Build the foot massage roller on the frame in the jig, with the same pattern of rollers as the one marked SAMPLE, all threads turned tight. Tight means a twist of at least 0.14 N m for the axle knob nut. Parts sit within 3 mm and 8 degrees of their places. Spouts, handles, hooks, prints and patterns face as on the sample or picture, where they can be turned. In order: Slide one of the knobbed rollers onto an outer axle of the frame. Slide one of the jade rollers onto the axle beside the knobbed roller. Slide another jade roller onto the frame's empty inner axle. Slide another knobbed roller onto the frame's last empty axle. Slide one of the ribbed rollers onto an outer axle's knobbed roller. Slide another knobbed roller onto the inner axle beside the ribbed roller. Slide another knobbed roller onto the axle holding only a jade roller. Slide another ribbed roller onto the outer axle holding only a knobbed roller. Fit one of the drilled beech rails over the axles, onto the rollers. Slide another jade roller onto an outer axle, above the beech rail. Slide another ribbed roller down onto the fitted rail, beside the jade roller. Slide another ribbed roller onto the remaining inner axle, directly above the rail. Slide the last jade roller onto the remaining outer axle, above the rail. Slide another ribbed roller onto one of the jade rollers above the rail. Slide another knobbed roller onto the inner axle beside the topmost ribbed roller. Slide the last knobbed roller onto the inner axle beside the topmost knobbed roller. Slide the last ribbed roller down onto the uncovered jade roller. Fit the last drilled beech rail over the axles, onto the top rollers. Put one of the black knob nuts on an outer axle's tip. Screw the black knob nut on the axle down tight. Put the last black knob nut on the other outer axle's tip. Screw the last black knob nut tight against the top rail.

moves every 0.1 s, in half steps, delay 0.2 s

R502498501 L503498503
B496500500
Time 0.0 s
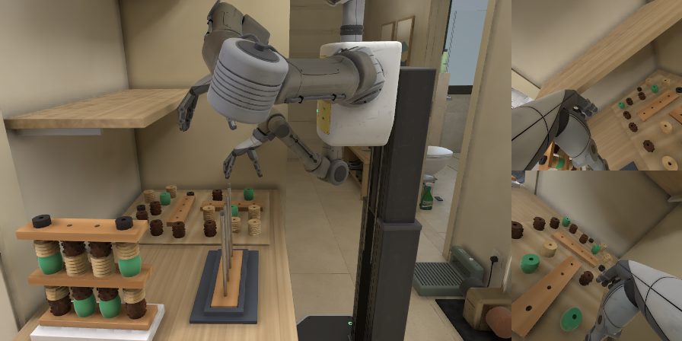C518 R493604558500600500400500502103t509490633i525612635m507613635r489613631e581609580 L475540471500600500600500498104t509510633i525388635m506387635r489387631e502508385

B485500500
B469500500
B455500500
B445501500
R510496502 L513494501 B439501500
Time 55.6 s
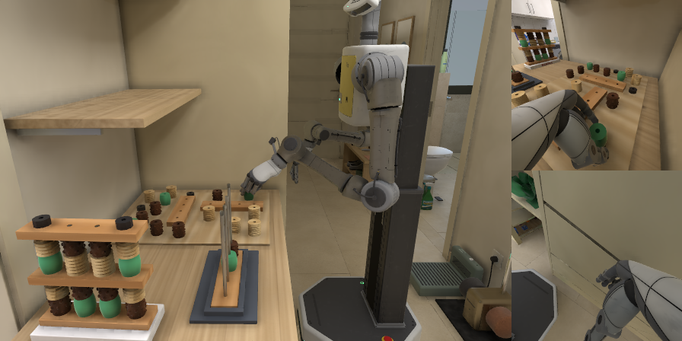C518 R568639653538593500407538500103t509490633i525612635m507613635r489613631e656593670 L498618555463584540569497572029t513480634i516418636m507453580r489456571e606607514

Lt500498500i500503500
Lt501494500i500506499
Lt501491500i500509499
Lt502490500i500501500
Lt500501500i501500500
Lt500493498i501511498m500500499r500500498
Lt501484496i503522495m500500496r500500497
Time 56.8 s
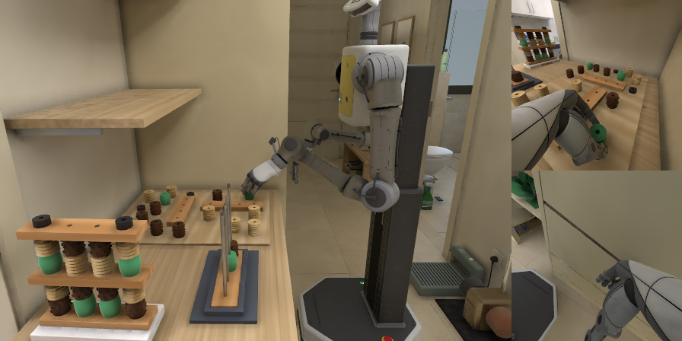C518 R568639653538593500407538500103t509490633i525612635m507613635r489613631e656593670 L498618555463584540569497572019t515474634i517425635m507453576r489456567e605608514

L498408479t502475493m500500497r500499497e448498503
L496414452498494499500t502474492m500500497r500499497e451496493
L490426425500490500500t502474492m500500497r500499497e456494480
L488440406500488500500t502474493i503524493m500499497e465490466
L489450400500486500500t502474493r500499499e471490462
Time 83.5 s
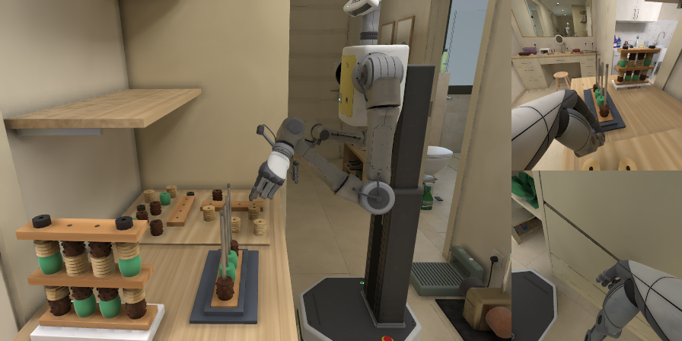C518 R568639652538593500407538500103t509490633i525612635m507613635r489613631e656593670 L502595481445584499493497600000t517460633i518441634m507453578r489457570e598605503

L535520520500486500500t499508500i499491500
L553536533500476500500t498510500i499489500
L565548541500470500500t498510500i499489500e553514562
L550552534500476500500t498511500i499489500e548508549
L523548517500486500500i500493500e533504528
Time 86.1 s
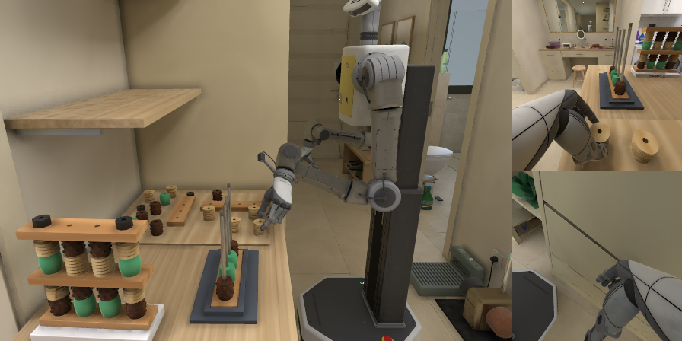C518 R568639652538593500407538500103t509490633i525612635m507613635r489613631e656593670 L508618487447584488473497596019t515474635i516423636m507453580r489457571e608608516

Lt501481494i502519494m500500496r500500497
Lt502474491i503525492r500500497
Lt502475492m500500497r500500497
Lt502474492i504525492m500500497r500500497
L502494501t502475492m500500497r500500497
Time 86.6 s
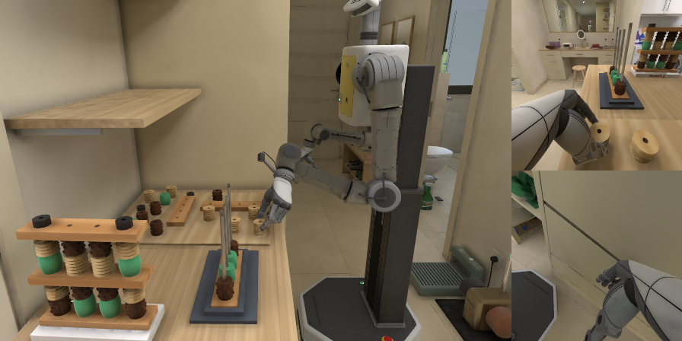C518 R568639652538593500407538500103t509490633i525612635m507613635r489613631e656593670 L508618487447584488473497596017t515473634i516425635m507453576r489457568e608608516

L502474501t502475492m500500497r500500497
L503452499t502475492m500500497r500499497
L502430496t502475492m500500497r500499497e463498490
L499420493500502500500t502475492m500500497r500499497e454496481
L494416480500506500500t502475492m500499497r500499498e451494468
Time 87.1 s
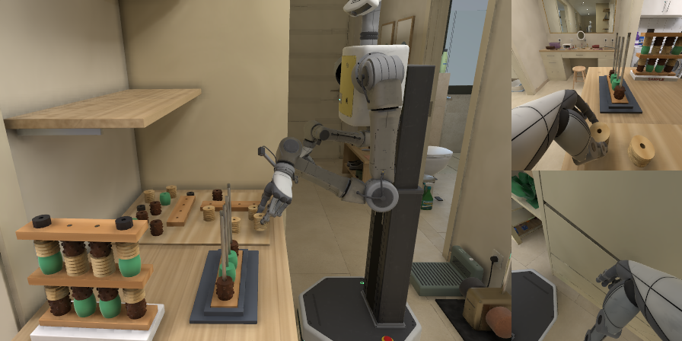C518 R568639652538593500407538500103t509490633i525612635m507613635r489613631e656593670 L508610487447584488473497596017t515472634i516424635m507453571r489456563e605608515

L492420465500510500500t502475492e453490463
L489428453500516500500t502475492m500499499r500498499e456492475
L487434443500518500500t501475492e455494492
L486438439500520500500t501475492e453492492
L485438438498520499500t501475492
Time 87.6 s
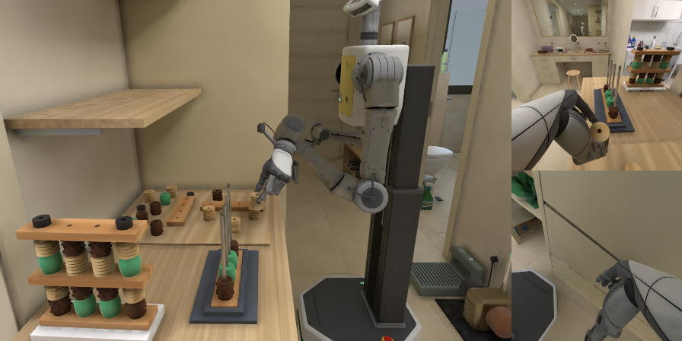C518 R568639652538593500407538500103t509490633i525612635m507613635r489613631e656593670 L505591478446584494483496598018t515472634i516424635m507452568r489453560e593606509

L485440438497520501500t501475492
L485440436499518502500t501475492
L487438437499520502500t501475492
L486438439499520502500t501475492
L486438441499520502500t501475492e479460422
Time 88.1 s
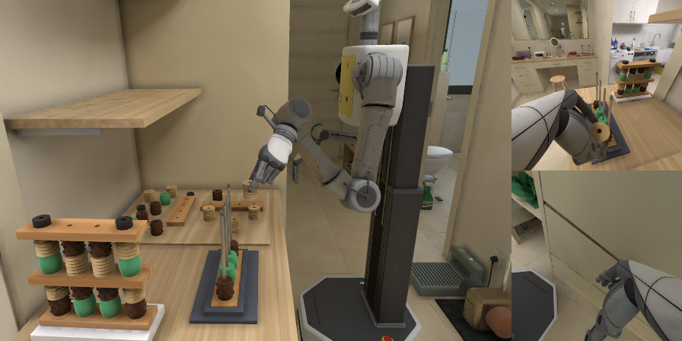C518 R568639652538593500407538500103t509490633i525612635m507613635r489613631e656593670 L501576462446584504501496600018t515472634i516424635m507452568r489453560e582600497

L486440441497518501500t501475492e487456419
L489450451498516499500t501475492e489462438
L494462464500512500500t501475492e489472462
L499478484t501475492
L500490496t501475492
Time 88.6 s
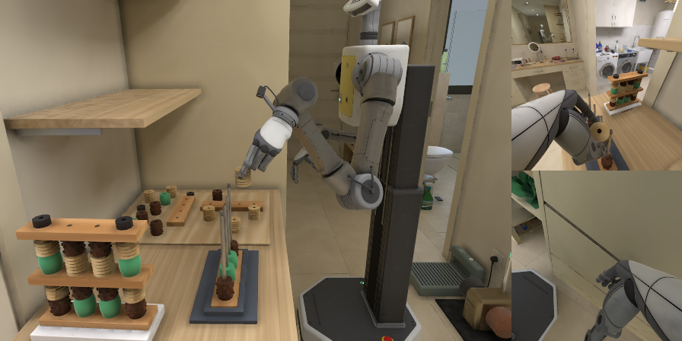C518 R568639652538593500407538500103t509490633i525612635m507613635r489613631e656593670 L497563449448584512517496599018t515472634i516424635m507452568r489453560e578591480

Lt501475492
Lt501475492
Lt501475492
Lt501475492
Lt501475492
Lt501475492
Lt501475492
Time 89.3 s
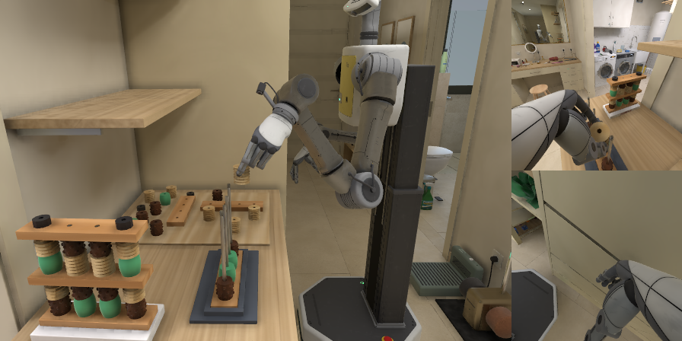C518 R568639652538593500407538500103t509490633i525612635m507613635r489613631e656593670 L497562448447584512517496598018t515472634i516424635m507452568r489453560e577590480

Lt501475492
L503496503t501475492
L505496504t501475492
Lt501475492
Lt501475492
Lt501475492
Lt500475492
L492498503t500475492
L474498504t500475492
L463498503t500475492
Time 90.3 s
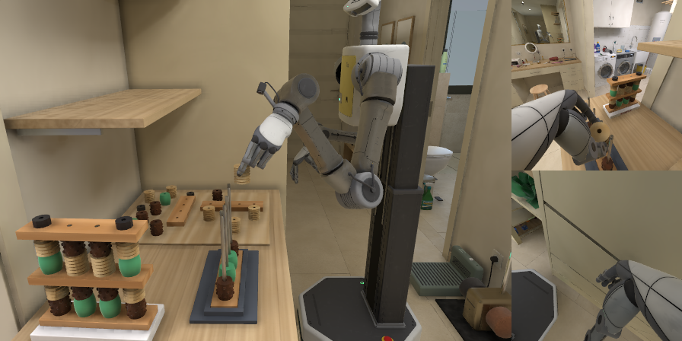C518 R568639652538593500407538500103t509490633i525612635m507613635r489613631e656593670 L496562448447584512517496598018t515472634i516424635m507452568r489453560e577590480

L463498503t500475492
L474498504t500475492
L490496502t500475492
L499496502t500475492i504526492
L504496502t500475492
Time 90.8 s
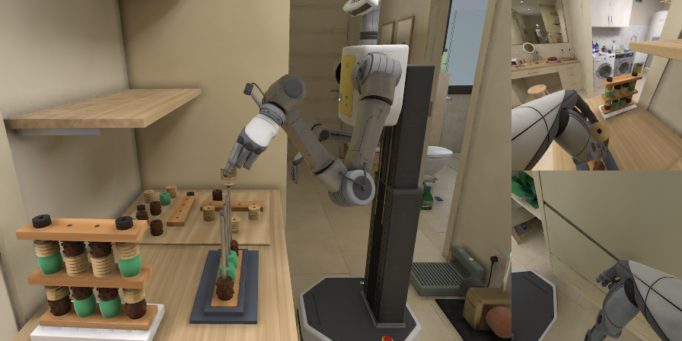C518 R567639652538593500407538500103t509490633i525612635m507613635r489613631e656593670 L488562448447584512517496598018t515472634i516424635m507452568r489453560e572589480

Lt500475493
L502500501t500475493
L502504501t500475493
L503508503t500475492i502525492
L503510503t501474492
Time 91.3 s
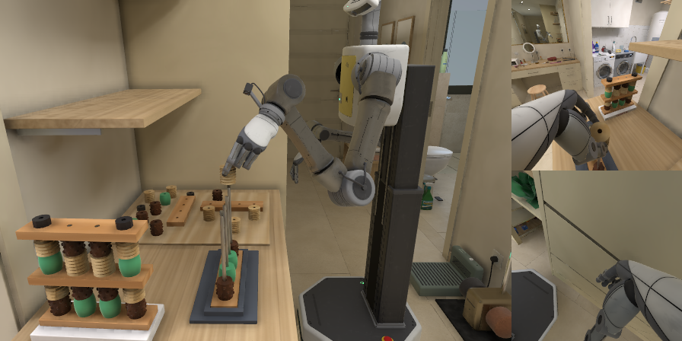C518 R568639652538593500407538500103t509490633i525612635m507613635r489613631e656593670 L488563448447584512517496598018t515473634i518425635m507452568r489453560e572589480

L503506503t500474492
L504502502t501474492
Lt501475492
Lt501474492
Lt501474492
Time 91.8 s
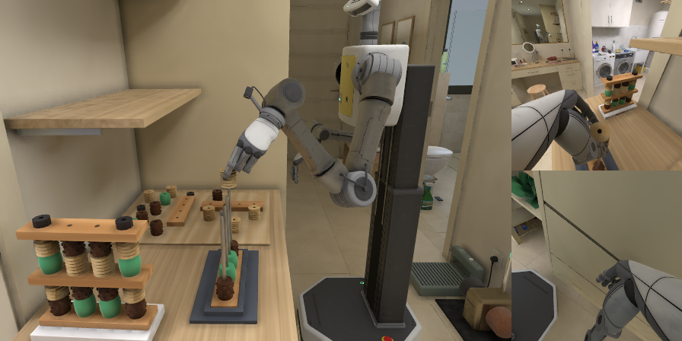C518 R568639652538593500407538500103t509490633i525612635m507613635r489613631e656593670 L489564448447584512517496598018t515473634i517425635m507452568r489453560e573590481

L503510503t501475492
L501532503t501475492
L502556501t501475492e539524516
L504574502t501475492
L503584503t501475492
L503588503t501475492
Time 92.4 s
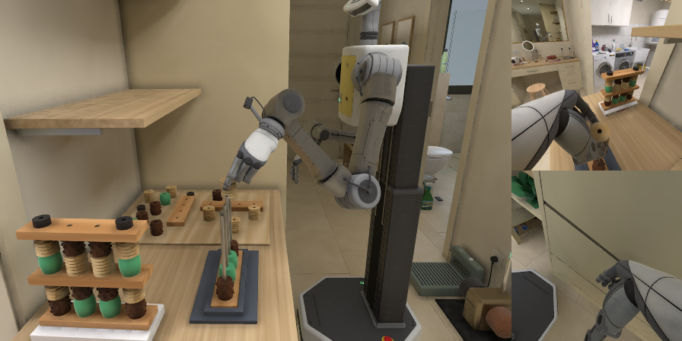C518 R568639652538593500407538500103t509490633i525612635m507613635r489613631e656593670 L489575448447584512517496598018t515473634i517425635m507452568r489453560e580594484

L501586503t501475492
L501584503t501475492e544522529
L503570503t501475492
L504554502t501475492
L502536501t501475492
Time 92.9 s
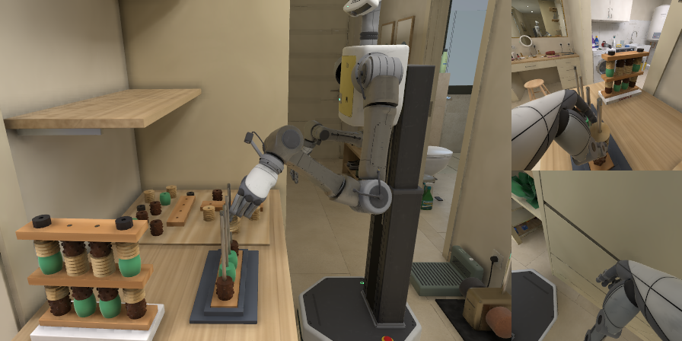C518 R568639652538593500407538500103t509490633i525612635m507613635r489613631e656593670 L489597448447584512517496598018t515472634i517425635m507452568r489453560e591600492

L501528503t501475492
L503516503t501475492
Lt501475492
Lt501475492
Lt501475492
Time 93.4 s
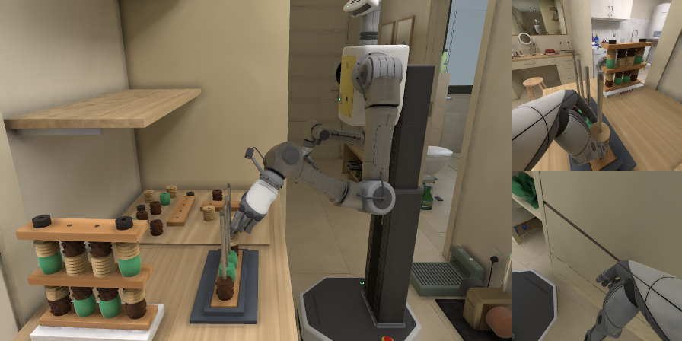C518 R568639652538593500407538500103t509490633i525612635m507613635r489613631e656593670 L489604448447584512517496598018t515472634i517425635m507452568r489453560e593602495

Lt501476493i503524493
L504498502t500488497i501512497
Lt500501500i499500500
Li500499500
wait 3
L528492496t500501500i500500499
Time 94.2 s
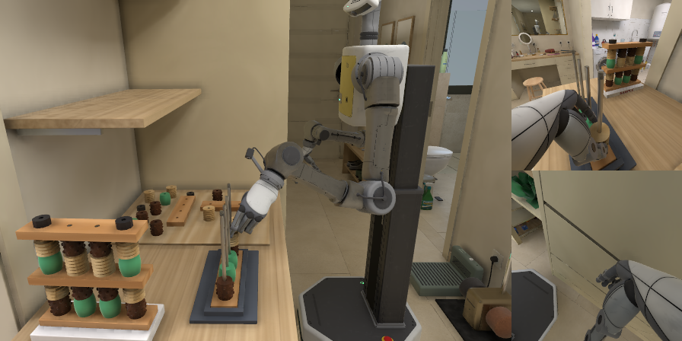C518 R568639652538593500407538500103t509490633i525612635m507613635r489613631e656593670 L489604448447584512517496598021t514474634i517422636m507452568r489453560e593602495

L552488497
L554488527499506502500t500502500e552506506
L533490566499512502500t500502500i500500501m500501504r500502504e540508518
L504494592500516500500m500502507r500501505
L482498606500516500500i499500500m500502508r500501506
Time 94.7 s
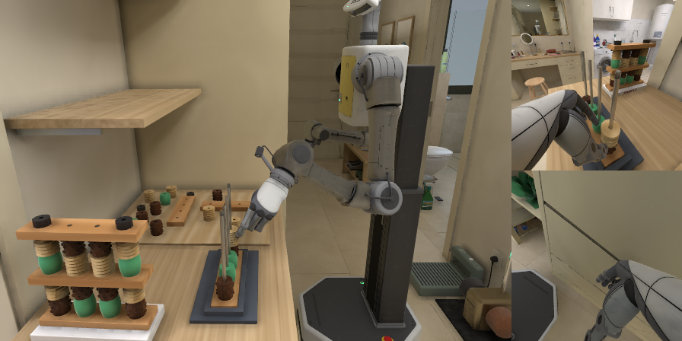C518 R568639652538593500407538500103t509490633i525612635m507613635r489613631e656593670 L497602451447584513520497598022t514476634i517422635m507452568r489453560e602603497

L470500612500516500500i499500500m500500507r500501506
L470500609500516500500m500499505r500501505e482510538
L472500608501516498500m500500502r500501504e482508534
L473500606503518499500m500500502r500501502e482506529
L473500606502518501500e486500507
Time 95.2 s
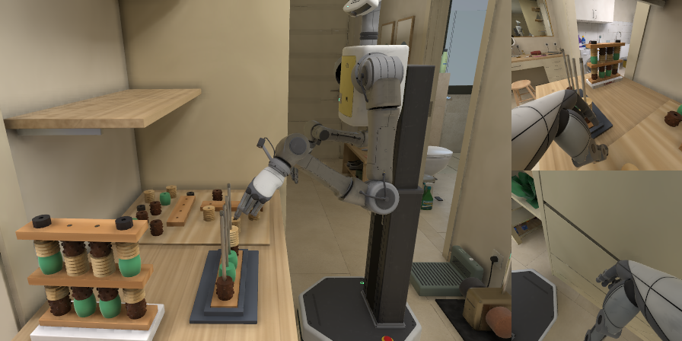C518 R567639652538593500407538500103t509490633i525612635m507613635r489613631e656593670 L492602479449584520533498595023t514476634i516421635m507453579r489456570e599606508

L472500608502516501500m500499501e485500504
L472500608500516500500e479502512
L472500608502516501500e473498501
L472500608502518501500e471498502
L474502605502518501500e466498513
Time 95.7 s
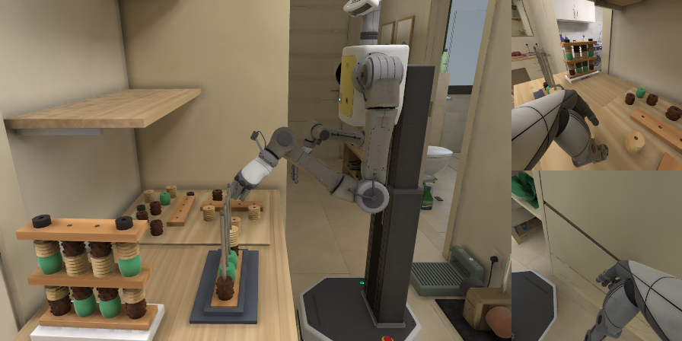C518 R568639652538593500407538500103t509490633i525612635m507613635r489613631e656593670 L485602507453584527546497589023t514477634i516421636m507453580r489457571e594606510

L473500606502518501500e458496505
L473500606500516500500e455494506
L472504604500516500500e458494516
L474510596502514501500e458490505
L480522568502510501500e472492494
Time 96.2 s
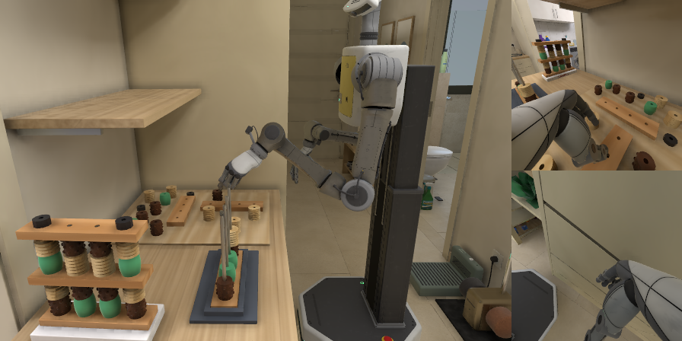C518 R568639652538593500407538500103t509490633i525612635m507613635r489613631e656593670 L477603534457584533558498582023t514477634i516421636m507453580r489457571e584606513

L488532536e491498496
L495524511
hold
L503498499500502500500
hold
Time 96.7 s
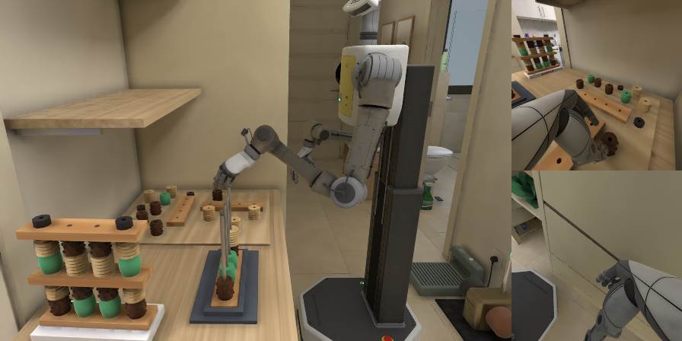C518 R568639652538593500407538500103t509490633i525612635m507613635r489613631e656593670 L473609547459584536562497578023t514477634i516421636m507453580r489457571e581605513

hold
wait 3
L502498496
hold
hold
hold
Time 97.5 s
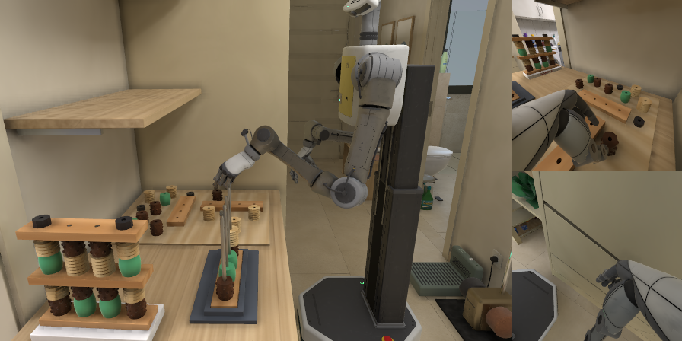C518 R568639653538593500407538500103t509490633i525612635m507613635r489613631e656593670 L473609547459584536563497578023t514477634i516421636m507453580r489457571e580605513

L496512505t499504500i500497500
L489526510i500496500
L485532513
L485532513
L486530511
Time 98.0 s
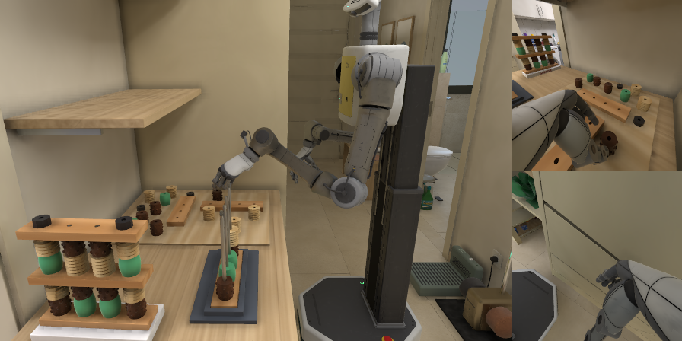C518 R568639653538593500407538500103t509490633i525612635m507613635r489613631e656593670 L471612548459584536563497578028t514480634i516418636m507453580r489457571e580605514

L489524510
L495514506
hold
hold
hold
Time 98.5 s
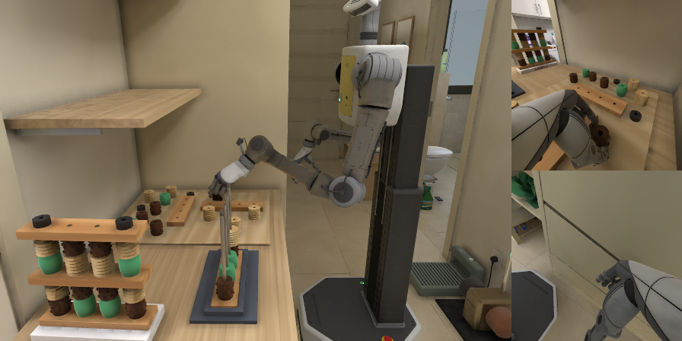C518 R568639653538593500407538500103t509490633i525612635m507613635r489613631e656593670 L468618551459584536563497578029t514480634i516418636m507453580r489457571e580605516

Lt501496500i500504500
Lt501492500i500507500
Lt502490500i500510500
Lt502490500i500511500
Lt500498499i501505499
Lt501488497i502514496m500500497r500500498
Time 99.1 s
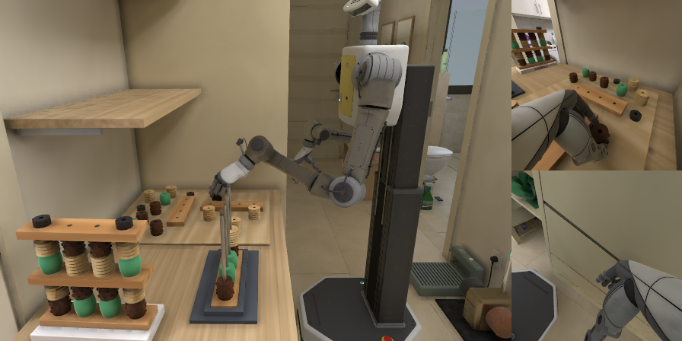C518 R568639653538593500407538500103t509490633i525612635m507613635r489613631e656593670 L468618551459584536563497578019t515474634i516424636m507453580r489457571e580605516

Lt502478493i504522492r500500497
Lt502474492i503524492m500500496r500500497
Lt503473492i503524492m500500497r500500497
Lt503474492m500500497r500500497
L503484499t502474492m500500497r500500497
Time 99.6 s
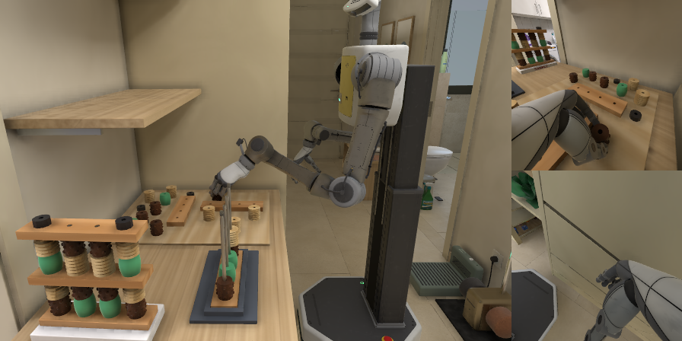C518 R568639653538593500407538500103t509490633i525612635m507613635r489613631e656593670 L468618551459584536563497578018t515474634i517426635m507453576r489457568e580605516

L503458499t502474492m500500497r500500497e482494496
L503428495t502474492m500500497r500499497e471492496
L503406484500498500500t502474492m500500497r500499497e461488498
L507404461500494500500t502474492m500500497e465488490
L511418433500490500500t502474492m500499497r500499498e476488476
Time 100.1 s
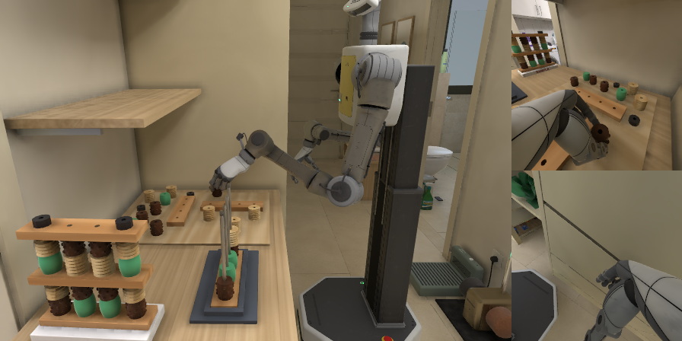C518 R568639653538593500407538500103t509490633i525612635m507613635r489613631e656593670 L468608550459584536563497578018t515473634i517426635m507453571r489456563e575604515

L518436409500488500500t502474492e489490462
L518446398500488500500t502474492r500498499e498490457
L518450394500486500500t503474492e499488455
L518452394500486500500t503474492e499486453
L519452396500486500500t503474492e498484453
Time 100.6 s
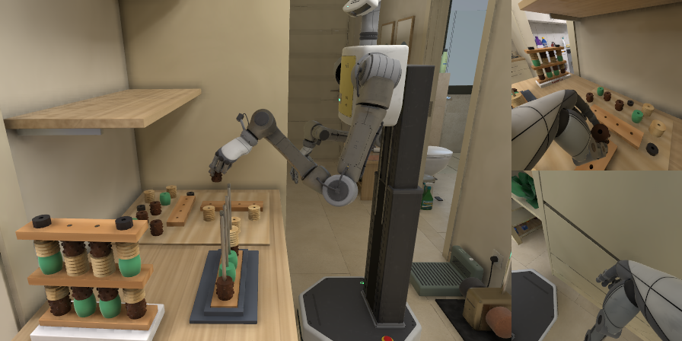C518 R568639652538593500407538500103t509490633i525612635m507613635r489613631e656593670 L471590530456584532555497583018t515473634i517426635m507452568r489454560e573601506

L519452396500486500500t503474492e497482454
L519452396498486499500t503474492e495480454
L519452396498486499500t503474492e495478454
L519452396500486500500t503474492e495478454
L519452396500486500500t503474492e495476454
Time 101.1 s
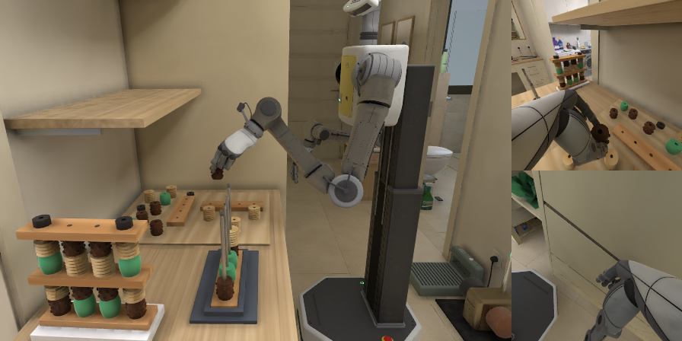C518 R568639652538593500407538500103t509490633i525612635m507613635r489613631e656593670 L476578502453584527545496589018t515473634i517426635m507452568r489453560e572596494

L519450396498484499500t503474492e494474451
L518450398498484499500t503474492e494470451
L519452396498486499500t503474492
L519454396499486502500t503474492
L522458395499486502500t503474492
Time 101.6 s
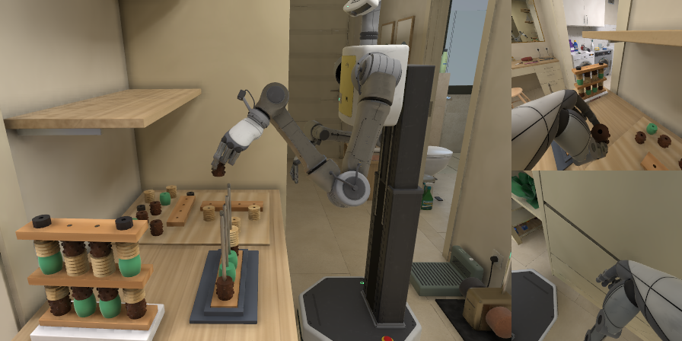C518 R568639652538593500407538500103t509490633i525612635m507613635r489613631e656593670 L480566475450584521533496594018t515473634i517426635m507452568r489453560e571589482

L525468393498484499500t503474492
L527484394498484499500t503474492e524480458
L530508397498486499500t503474492
L528522411497488501500t503474492
L519528436t503474492
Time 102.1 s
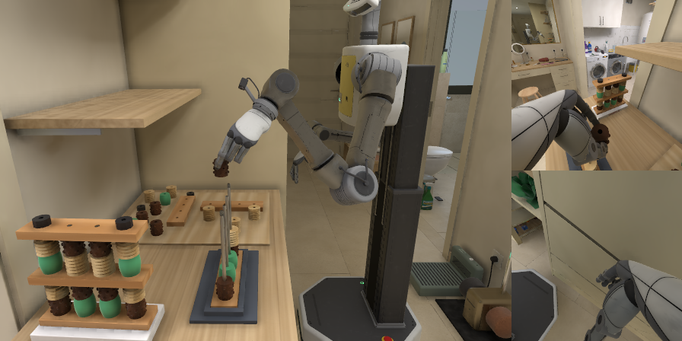C518 R568639652538593500407538500103t509490633i525612635m507613635r489613631e656593670 L485559447448584515522496598018t515473634i517426635m507452568r489453560e575584472

L509522467t503474492
L503512488t503474492
L503502499500498500500t503474492
Lt503474492
Lt503474492
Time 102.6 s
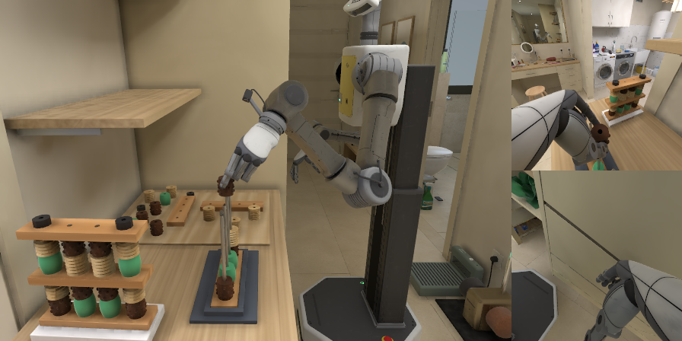C518 R568639652538593500407538500103t509490633i525612635m507613635r489613631e656593670 L488565435447584512518497598018t515473634i517426635m507452568r489453560e579585471

Lt503474492
Lt503474492
Lt503474492
Lt503474492
Lt503474492
Lt503474492
L502496505t503474492
Lt503474492
L502496505t503474492
Lt503474492
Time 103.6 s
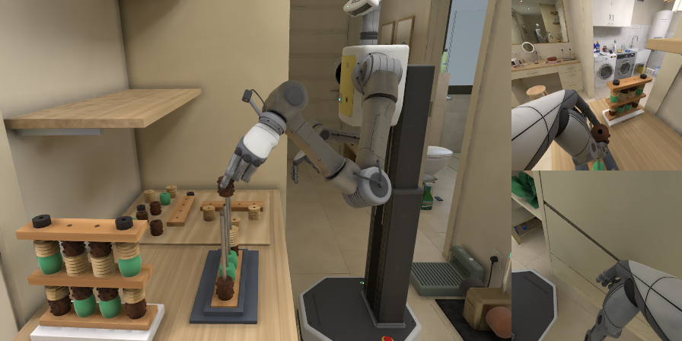C518 R568639652538593500407538500103t509490633i525612635m507613635r489613631e656593670 L488565435447584512517496598018t515473634i517426635m507452568r489453560e579585471

Lt503474492
Lt504474492
L502498501t504474492
L504500500t504474492
L504504502t504474492
L504508502t504474492
L501510503t504474492
L502508501t504474492
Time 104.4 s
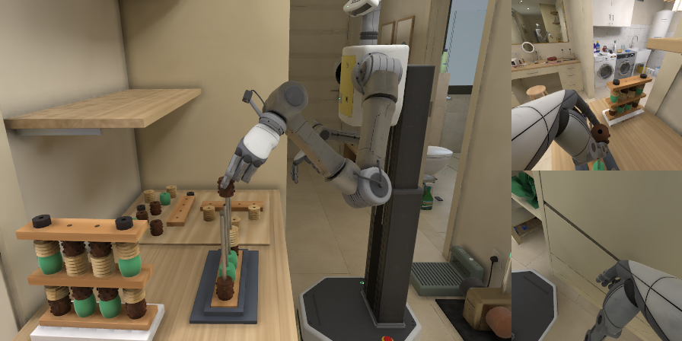C518 R568639652538593500407538500103t509490633i525612635m507613635r489613631e656593670 L488566435447584512517496598018t515473634i517426635m507452568r489453560e580585472

Lt504474492
L503498503t504474492
L503496503t504474492i503524493
Lt504474492
L504514502t504474492
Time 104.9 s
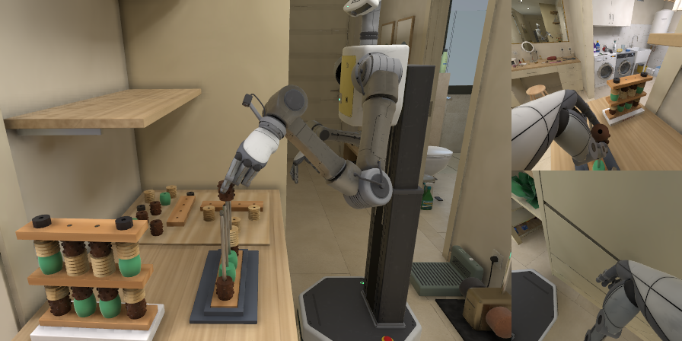C518 R568639652538593500407538500103t509490633i525612635m507613635r489613631e656593670 L488567435447584512517496598018t515473634i517426635m507452568r489453560e580586472

L501540503t503475492i503525492
L501566503t503475492e536526523
L504584502t504475492e542530528
L504596502t503475492e543534535
L501598503t503475492e538532537
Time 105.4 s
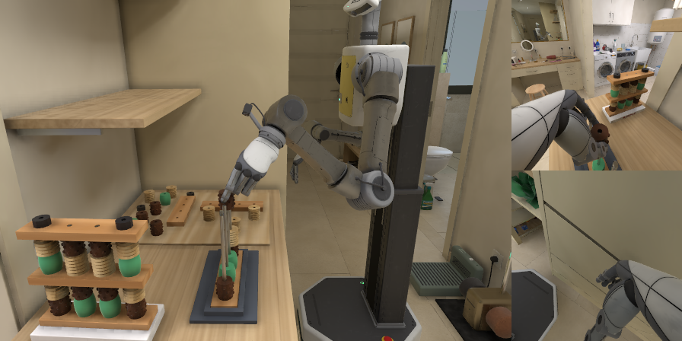C518 R568639652538593500407538500103t509490633i525612635m507613635r489613631e656593670 L488577435447584512517496598018t515473634i516425635m507452568r489453560e586590476

L501586503t503475492e533526533
L503566503t503475492
L504548502t503475492
L502534501t503475492
L504520502t503475492
